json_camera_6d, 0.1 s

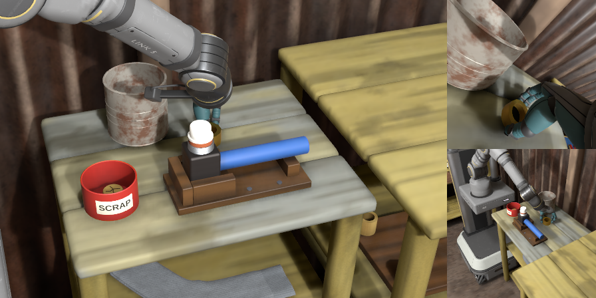R -25 -28 1142, -1 81 59, 15 -58 80, 40, tips 12 10 105, 20 63 106, 5 62 106. Base. Camera 666, 1 -81 -59
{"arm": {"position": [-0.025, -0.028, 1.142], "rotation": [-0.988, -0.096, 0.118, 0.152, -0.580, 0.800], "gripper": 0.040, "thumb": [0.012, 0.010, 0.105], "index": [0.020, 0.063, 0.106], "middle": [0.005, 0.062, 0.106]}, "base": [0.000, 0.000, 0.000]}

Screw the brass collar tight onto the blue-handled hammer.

{"arm": {"position": [-0.025, -0.028, 1.142], "rotation": [-0.988, -0.096, 0.117, 0.151, -0.580, 0.801], "gripper": 0.023, "thumb": [0.017, 0.052, 0.090], "index": [0.018, 0.046, 0.101], "middle": [0.004, 0.046, 0.099]}, "base": [0.000, 0.000, 0.000]}
